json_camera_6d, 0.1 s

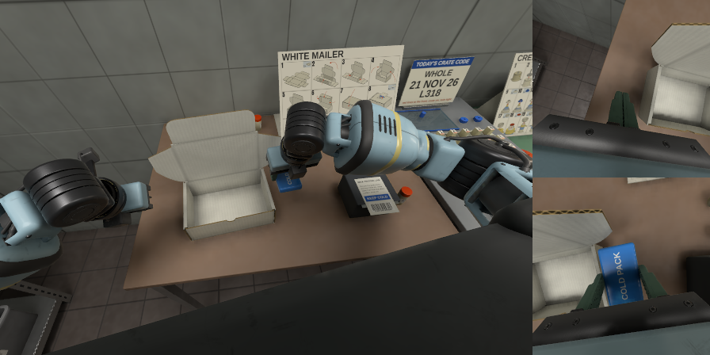R 53 -11 580, -7 35 94, 97 -20 15, 60. L -287 66 504, -9 22 97, 97 -20 13, 0. Base. Head -15 52. Camera 1369, 0 -62 -79
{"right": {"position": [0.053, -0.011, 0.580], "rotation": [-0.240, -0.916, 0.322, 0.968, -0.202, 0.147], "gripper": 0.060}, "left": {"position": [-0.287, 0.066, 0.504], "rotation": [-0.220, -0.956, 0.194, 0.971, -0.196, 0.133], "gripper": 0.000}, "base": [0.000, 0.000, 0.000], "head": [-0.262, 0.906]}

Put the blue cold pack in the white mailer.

{"right": {"position": [0.002, -0.002, 0.572], "rotation": [-0.232, -0.918, 0.323, 0.970, -0.196, 0.141], "gripper": 0.050}, "left": {"position": [-0.287, 0.066, 0.504], "rotation": [-0.220, -0.956, 0.194, 0.972, -0.197, 0.132], "gripper": 0.005}, "base": [0.000, 0.000, 0.000], "head": [-0.261, 0.906]}
